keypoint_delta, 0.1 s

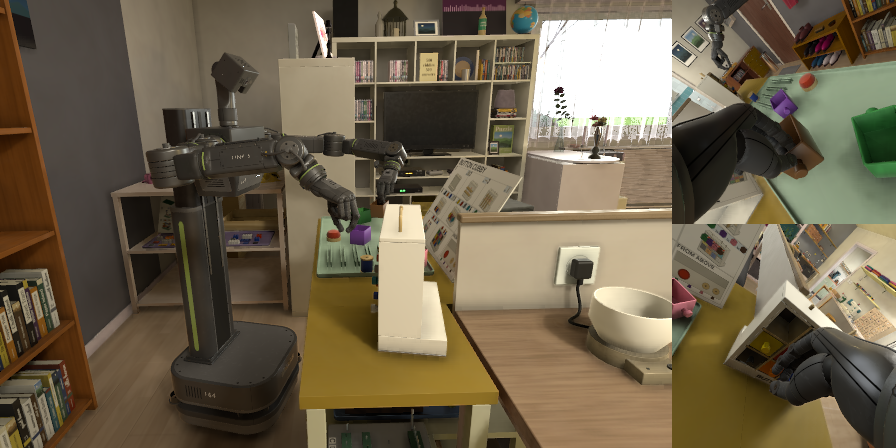R 15 247 845, 13 99 -6, 91 -14 -40, 6, tips 12 30 104, 20 49 106, 6 49 105, -8 34 55, -18 33 50. L 168 319 1436, -5 99 -11, 43 12 89, 0, tips 13 -34 104, 20 -45 105, 6 -45 105, -8 -34 49, -18 -33 45. Base. Camera 1200, -1 27 96, 100 2 0

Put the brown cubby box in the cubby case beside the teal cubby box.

R500500500496500502504499498t500500500m501500500l500500500 L477469506499499499499499499t502488496i499505498m499506497r500499498l500499498 B500500500
